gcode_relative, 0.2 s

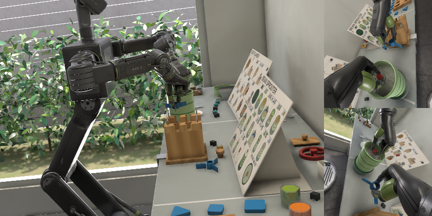R 398 -272 163, 0 1 -100, 51 86 0, 13, tips 15 25 125, 15 63 126, 7 45 63, -10 43 56, -22 42 51. L 409 -121 169, -1 0 -100, -64 76 1, 5, tips 15 -33 124, 16 -61 124, 7 -45 63, -10 -43 56, -22 -42 50. Base. Camera 487 -1898 583, -9 96 -26, 99 6 -13

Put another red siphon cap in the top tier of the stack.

T1 G91 G1 X0.0 Y0.0 Z0.0 A0.0 B0.0 C0.0 S0.0
T2 G91 G1 X0.6 Y-0.5 Z-3.3 A0.0 B0.0 C0.0 S0.0
